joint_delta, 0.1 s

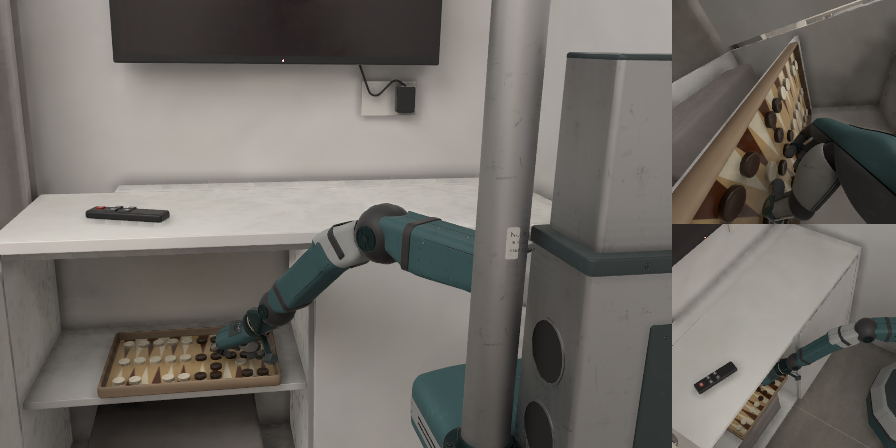R joints -33 79 54 -4 -52, 725 415 407, 58 -19 -80, 31 95 0, 21, tips 16 21 107, 17 71 107, 6 44 71. Torso joints 285. Camera -657 448 1091, 95 -17 -26, -17 -98 1

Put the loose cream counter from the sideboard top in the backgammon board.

R482422649431503499t500501500i500500500m500500503
